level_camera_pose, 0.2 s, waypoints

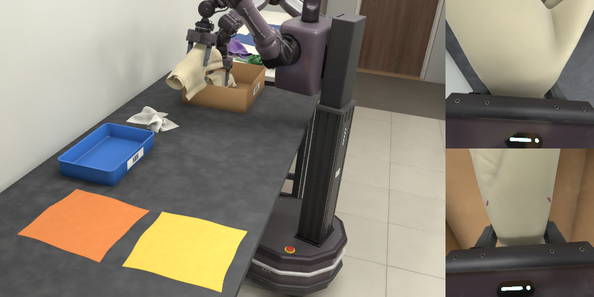R 26 774 2211, 0 100 0, -95 0 30, 64. L -70 601 1956, -14 97 -22, 90 3 -44, 67. Base. Camera 845, 3 45 89, 100 -6 0
R506694803500600500405500530064 L482650739486597478590503456067 B500500500

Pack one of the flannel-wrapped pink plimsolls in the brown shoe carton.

R510696802500600500405500530055 L482650739486597478590503456057
